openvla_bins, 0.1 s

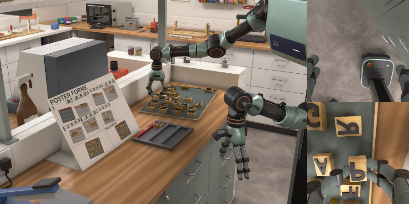R 19 -41 2097, 0 93 36, -95 -11 29, 25, tips 0 -21 145, 12 21 147, -12 21 147. L 268 210 1276, 0 93 36, -30 -34 89, 126, tips 0 75 145, 12 -74 147, -12 -74 147. Base. Camera 760, 0 -93 -36

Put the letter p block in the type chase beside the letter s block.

128 123 125 128 128 128 22 128 128 128 128 128 128 128 128 128 128 128 128 128 128 128 255 128 128 128 128 128 128 128 128 128 128 128 128
